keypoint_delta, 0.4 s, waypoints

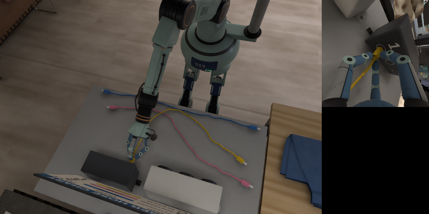R -182 956 345, -29 59 -75, -91 -40 4, 19, tips 0 -16 147, 18 10 147, -14 8 147. Base. Camera 1864, -6 85 52, 100 7 0

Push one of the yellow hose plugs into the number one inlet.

R495504503506498499514501494t500500500i500500500m500500500 B500500500
